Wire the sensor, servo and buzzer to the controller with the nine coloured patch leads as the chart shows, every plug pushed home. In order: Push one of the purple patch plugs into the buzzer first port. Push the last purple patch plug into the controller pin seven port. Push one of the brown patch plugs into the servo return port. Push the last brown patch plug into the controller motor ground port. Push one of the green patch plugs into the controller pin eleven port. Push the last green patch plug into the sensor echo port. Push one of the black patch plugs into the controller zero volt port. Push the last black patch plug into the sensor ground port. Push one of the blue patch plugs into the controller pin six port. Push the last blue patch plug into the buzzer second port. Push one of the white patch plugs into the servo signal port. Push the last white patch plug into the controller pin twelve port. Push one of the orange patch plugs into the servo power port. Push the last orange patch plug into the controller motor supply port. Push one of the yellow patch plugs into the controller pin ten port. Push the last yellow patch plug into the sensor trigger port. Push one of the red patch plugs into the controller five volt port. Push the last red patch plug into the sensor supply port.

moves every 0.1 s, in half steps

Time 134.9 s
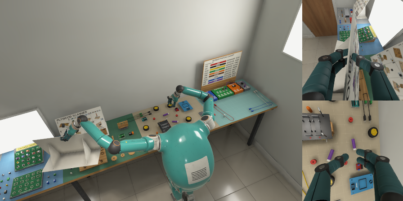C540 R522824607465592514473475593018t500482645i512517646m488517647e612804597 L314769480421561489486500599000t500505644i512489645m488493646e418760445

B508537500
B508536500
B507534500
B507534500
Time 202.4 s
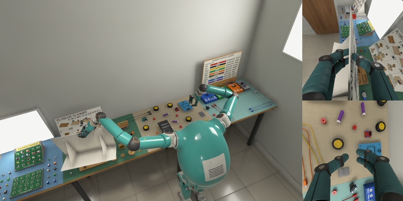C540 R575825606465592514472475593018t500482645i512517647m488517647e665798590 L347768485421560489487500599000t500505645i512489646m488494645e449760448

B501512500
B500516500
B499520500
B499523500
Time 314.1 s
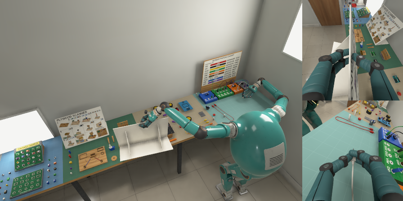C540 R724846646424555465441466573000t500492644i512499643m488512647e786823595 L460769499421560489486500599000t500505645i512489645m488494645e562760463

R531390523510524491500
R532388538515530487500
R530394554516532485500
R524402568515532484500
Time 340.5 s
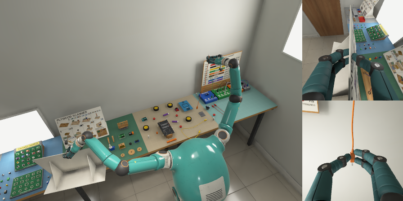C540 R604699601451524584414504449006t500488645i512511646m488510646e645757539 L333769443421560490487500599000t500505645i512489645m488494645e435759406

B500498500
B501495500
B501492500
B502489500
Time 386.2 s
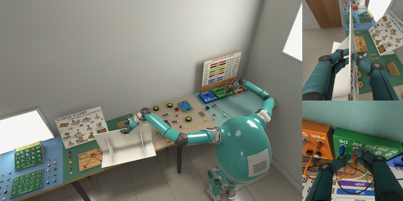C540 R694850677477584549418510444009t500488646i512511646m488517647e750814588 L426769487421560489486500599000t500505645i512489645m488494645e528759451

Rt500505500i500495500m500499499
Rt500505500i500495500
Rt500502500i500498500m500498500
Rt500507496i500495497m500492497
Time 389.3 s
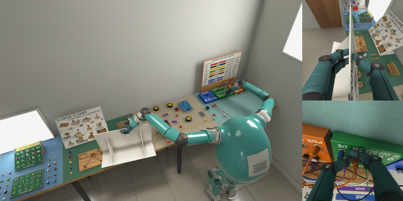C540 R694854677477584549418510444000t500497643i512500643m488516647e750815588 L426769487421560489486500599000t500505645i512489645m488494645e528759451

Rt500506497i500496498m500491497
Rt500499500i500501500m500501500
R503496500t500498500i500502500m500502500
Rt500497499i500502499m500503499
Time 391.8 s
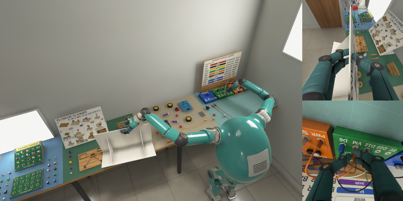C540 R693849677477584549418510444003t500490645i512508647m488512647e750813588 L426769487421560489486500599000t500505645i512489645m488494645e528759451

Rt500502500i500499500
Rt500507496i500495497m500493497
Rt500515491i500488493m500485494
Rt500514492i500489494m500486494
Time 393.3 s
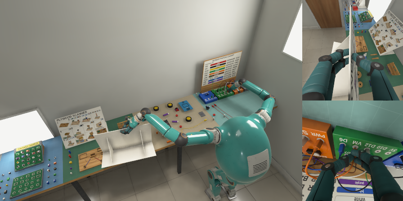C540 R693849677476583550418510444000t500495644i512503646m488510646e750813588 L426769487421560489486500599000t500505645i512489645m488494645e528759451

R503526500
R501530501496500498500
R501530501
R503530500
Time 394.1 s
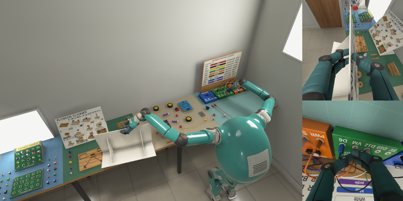C540 R693850677476583551418510444000t500495644i512503645m488510646e750814588 L425769487421561489486500599000t500505645i512489645m488494645e528759451

R500526497
hold
R500524497
R500526497
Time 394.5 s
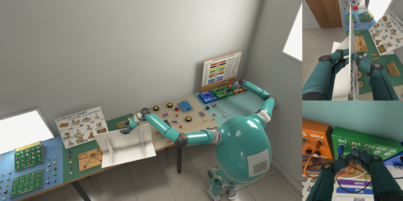C540 R693850676476583550417510444000t500495644i512503645m488510646e751814588 L426769487421561489486500599000t500505645i512489645m488494645e528759451

R501530499
R501528501
R503528500
hold
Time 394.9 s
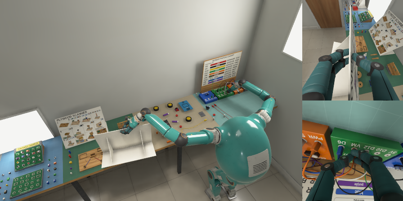C540 R693851676476583551418510444000t500495644i512503645m488510646e751814588 L426769487421561489486500599000t500505645i512489645m488494645e528759451

hold
hold
hold
hold
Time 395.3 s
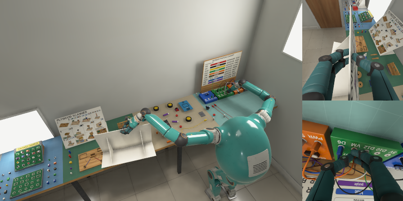C540 R693851676476583551418510444000t500495644i512503645m488510646e751814588 L426769487421561489486500599000t500505645i512489645m488494645e528759451

R503518500t500501500i500499500m500497499
R503510500t500496501i500505501m500501500
R503504500t500489501i500511501m500506500
R503500500t500488502i500513501m500507501
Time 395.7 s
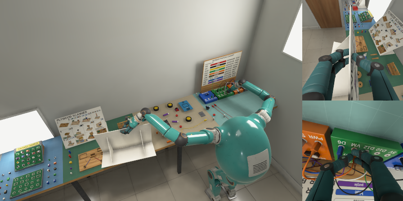C540 R693851676476584549418510444000t500491644i512507646m488511646e750814588 L426769487421560489486500599000t500505645i512489645m488494645e528760451

R500498500t500489502m500507501
R500494500t500495501m500506501
R502478493t500498500m500502500
R508460485500498500500
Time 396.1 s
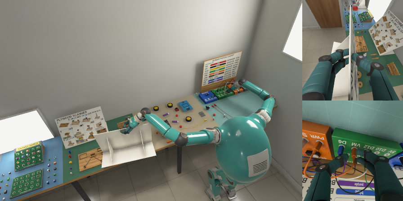C540 R693850676477584549418510444018t500482646i512516647m488518647e751813588 L426769487421560489486500599000t500505645i512489645m488494645e528759451

R513440472496492498500m500499500
R515434457490484495500
R506448430485474492500m500499500
R495476405478474490500
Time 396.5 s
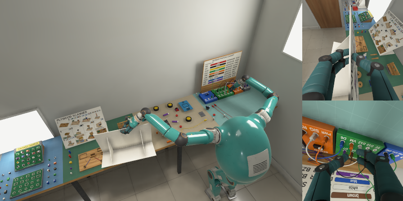C540 R695837666474588541425508435018t500482645i512517647m488517647e755805585 L426769487421560489486500599000t500505645i512489645m488494645e528759451

R489492399470508500500
R486498407466550510500
R487500423465572512500
R490502436470582514500e506486495
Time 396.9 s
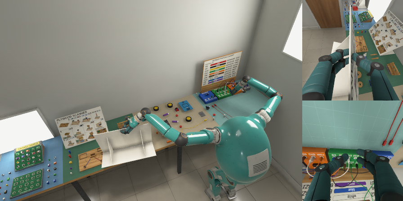C540 R693835647478593528414494450018t500482645i512517647m488517647e759801582 L426769487421560489486500599000t500505645i512489645m488494645e528759451

R493502447474584513500e507486493
R492502453478584512500e501492499
R492500459480584510500e500494500
R493504460481584512500
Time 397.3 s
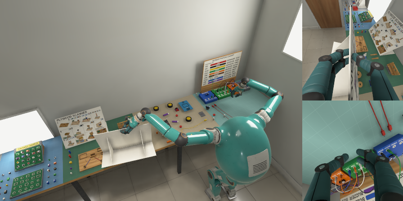C540 R691835635486596523404481520018t500482645i512517647m488517647e759798581 L426769487421560489486500599000t500505645i512489645m488494645e528760452

R493500463484584512500
R495502467484582509500
R496500474488572508500
R497502481491560508500
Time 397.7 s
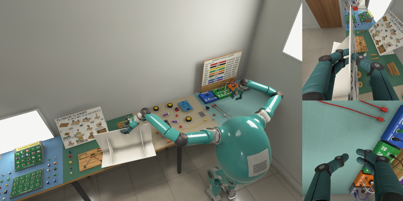C540 R690835628491598520429479568018t500482645i512517647m488517647e758798582 L426769487421560489486500599000t500505645i512489645m488494645e528760451

R499502487494546505500
R499500493497532503500
R499500499499518501500
hold
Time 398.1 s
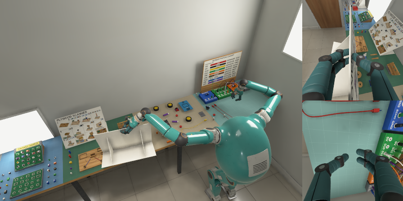C540 R689836626494598519455480587018t500482645i512517647m488517647e758798583 L426769487421560489486500599000t500505645i512489645m488494645e528760451

hold
hold
B500501500
B500503500
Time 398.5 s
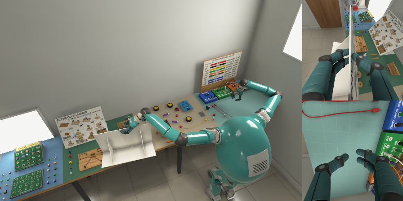C540 R689836626493598519455480587018t500482645i512517647m488517647e758798583 L426769487421560489486500599000t500505645i512489645m488494645e528760451

B500507500
B500511500
B500514500
B500518500
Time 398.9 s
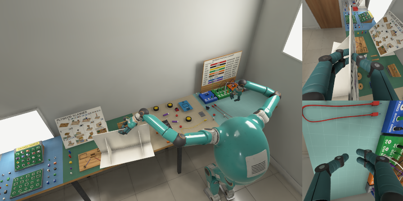C540 R685836624493598519455480587018t500482645i512517647m488517647e754798581 L422769486421560489486500599000t500505645i512489645m488494645e524760450

B500521500
B500524500
B500527500
B500529500
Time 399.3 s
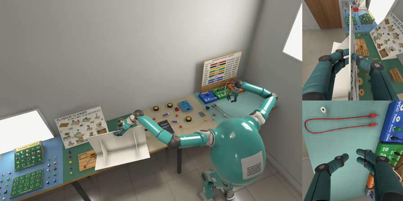C540 R676836621493598519455480587018t500482645i512517647m488517647e744798578 L412769483421560489486500599000t500505645i512489645m488494645e514760447

B500531500
B500533500
B500535501
B500536501
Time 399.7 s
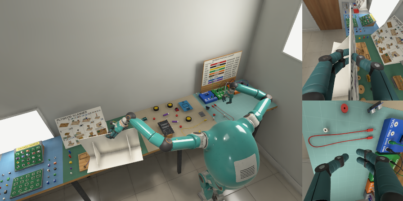C540 R662836617493598519455480587018t500482645i512517647m488517647e730798573 L398769478421560489486500599000t500505645i512489645m488494645e500760442

B500537500
B500539500
B500540500
B500539500
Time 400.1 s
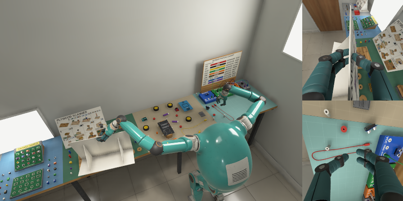C540 R646836611493598519455480587018t500482645i512517647m488517647e714798568 L382769472421560489486500599000t500505645i512489645m488494645e485760437

B500538500
B499537500
B499537500
B500536500
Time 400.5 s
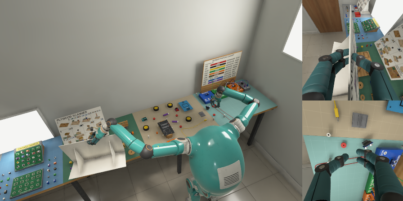C540 R632836606493598519455480587018t500482645i512517647m488517647e699798563 L369769468421560489486500599000t500505645i512489645m488494645e469760431

B500533500
B500531500
B500529500
B500527501
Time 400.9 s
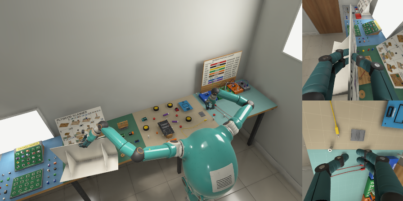C540 R617836601493598519455480587018t500482645i512517647m488517647e686798558 L354769462421560489486500599000t500505645i512489645m488494645e456760427

B500524501
B500521500
B500518499
B500514500
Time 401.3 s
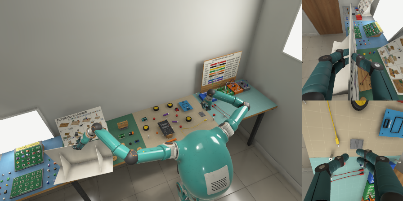C540 R608836598494598519455480587018t500482645i512517647m488517647e677798555 L344769459421561489486500599000t500505645i512489645m488494645e447760423

B500511500
B500507500
hold
hold
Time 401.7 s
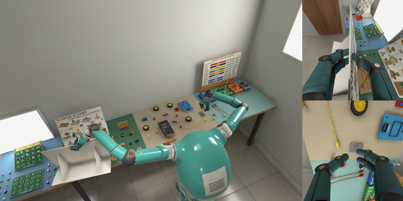C540 R605836597494598519455480587018t500482645i512517647m488517647e673798554 L341769458421561489486500599000t500505645i512489645m488494645e444760422

hold
hold
hold
hold
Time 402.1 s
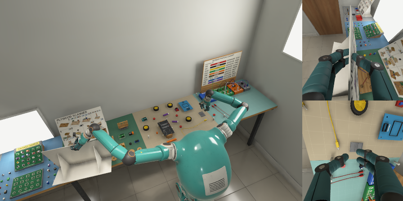C540 R605836597493598519455480587018t500482645i512517647m488517647e674798554 L342769458421560489486500599000t500505645i512489645m488494645e444760422

hold
R501502499
R506514489493498498500
R511528479487498495500
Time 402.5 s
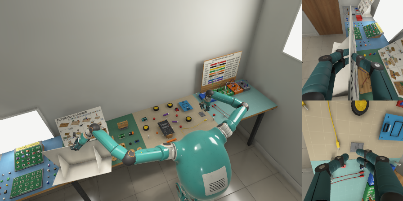C540 R605837596494598517454482587018t500482645i512517647m488517647e674798554 L342769458421560489486500599000t500505645i512489645m488494645e444760422

R514542471483496494500
R516552470481496493500
R514562471482496495500
R511566476485496495500
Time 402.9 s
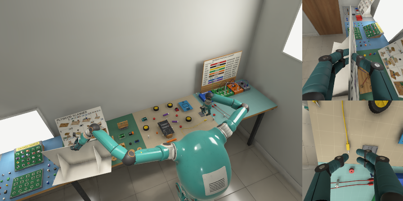C540 R608846590498600506452494587018t500482645i512517647m488517647e675801553 L342769458421560489486500599000t500505645i512489645m488494645e444760422

R506564486
R503558494
R501550499
R500540500500500500500
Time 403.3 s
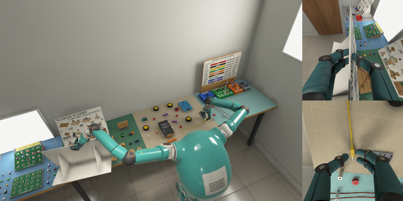C540 R610861588499600501451499587018t500482645i512517647m488517647e675806552 L342769458421560489486500599000t500505645i512489645m488494645e444760422

R500528500
R500518500
hold
hold
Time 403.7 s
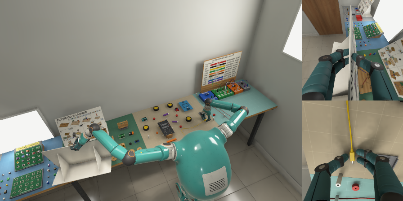C540 R609864587500600501451499587018t500482645i512517647m488517647e675808552 L342769458421560489486500599000t500505645i512489645m488494645e444760422

R500506500
hold
Rt500504500i500496500m500496500
Ri500495500m500495500
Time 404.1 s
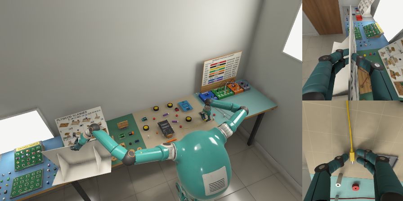C540 R609864588500600501451499587018t500482645i512516647m488517647e675808552 L342769458421560489486500599000t500505645i512489645m488494645e444760422

Ri500495500
Rt500505500i500495500m500495500
Ri500495500m500495500
Rt500505500i500495500m500495500
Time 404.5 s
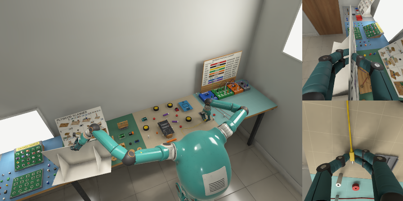C540 R609864587500600500451500587010t500485646i512511647m488512647e675808552 L342769458421560489486500599000t500505645i512489645m488494645e444760422

Rt500506498i500495498m500496498
Rt500519491i500486493m500486493
Rt500530482i500478487m500478488
Rt500533479i500475486m500476486
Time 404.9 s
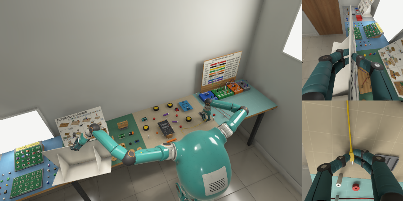C540 R609864587500600500451500587006t500486645i512509646m488510646e675808552 L342769458421560489486500599000t500505645i512489645m488494645e444760422

Rt500532480m500476487
Rt500531481
hold
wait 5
R501500501
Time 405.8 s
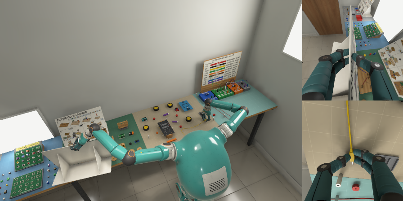C540 R609864587500600500451500587005t500487644i512509646m488510646e675808552 L342769458421560489486500599000t500505645i512489645m488494645e444760422

R501480501
R501454501
R500424500500494500500
R500406500500484500500
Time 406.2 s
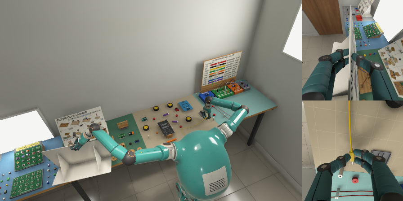C540 R609855588500600500449499586005t500487644i512509646m488510646e675804552 L342769458421560489486500599000t500505645i512489645m488494645e444760422

R500390500503464503500
R501384499507442505500
R504386499512426513500
R504396499517418522500
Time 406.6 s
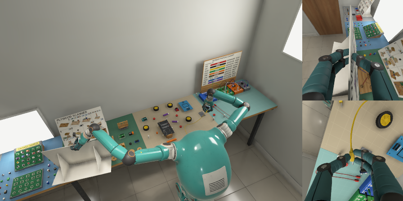C540 R609834587496600504425494565005t500487644i512509646m488510646e676795551 L342769458421560489486500599000t500505645i512489645m488494645e444760422

R507404499521420529500
R506412500520426534500e537432431
R500426500518444529500e523484463
R500446500516468523500e511546498
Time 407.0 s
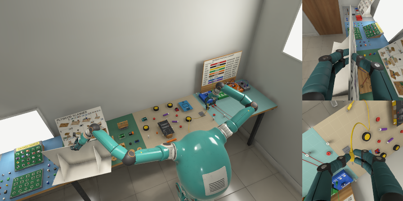C540 R610813587470595509406469513005t500487644i512509646m488510646e683785540 L342769458421560489486500599000t500505645i512489645m488494645e444760422

R504462502512480522500e507562507
R507464502512482519500
R504464499512482519500
R501460499512482519500
